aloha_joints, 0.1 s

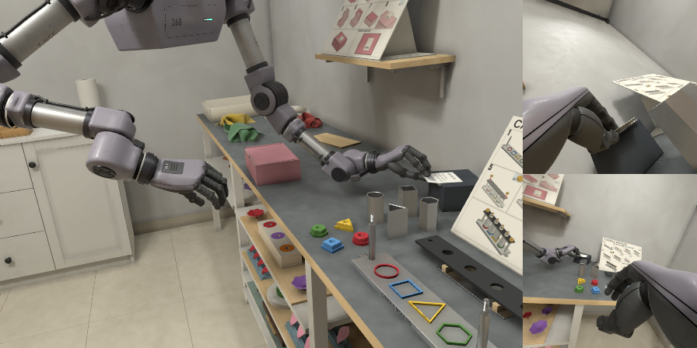R joints -48 49 131 74 -18 -21, 272 -244 972, 13 51 -85, 87 35 34, 36, tips 15 21 125, 23 72 125, 5 72 125, -13 73 122, -34 73 109. L joints 13 1 40 -2 45 3, 601 273 884, 88 -2 -48, -48 2 -88, 0, tips 15 -38 124, 21 -51 126, 5 -50 125, -11 -47 121, -28 -48 109. Torso joints 598. Base. Camera 844 -907 1318, -52 79 -33, 85 52 -8
[0.233, 0.014, 0.695, -0.043, 0.785, 0.045, 0.00, 0.015, -0.038, 0.124, 0.021, -0.051, 0.126, 0.005, -0.050, 0.125, -0.011, -0.047, 0.121, -0.028, -0.048, 0.109, -0.841, 0.849, 2.288, 1.289, -0.309, -0.362, 0.38, 0.015, 0.021, 0.125, 0.023, 0.072, 0.125, 0.005, 0.072, 0.125, -0.013, 0.073, 0.122, -0.034, 0.073, 0.109, 0.598, 0.000, 0.000, 0.000]

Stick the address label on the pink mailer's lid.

[0.196, 0.011, 0.770, -0.044, 0.743, 0.045, 0.00, 0.016, -0.048, 0.121, 0.020, -0.043, 0.123, 0.005, -0.048, 0.124, -0.011, -0.046, 0.121, -0.028, -0.048, 0.109, -0.842, 0.849, 2.289, 1.288, -0.309, -0.361, 0.37, 0.015, 0.022, 0.124, 0.023, 0.072, 0.125, 0.005, 0.073, 0.125, -0.013, 0.073, 0.122, -0.033, 0.073, 0.109, 0.598, 0.000, 0.000, 0.000]
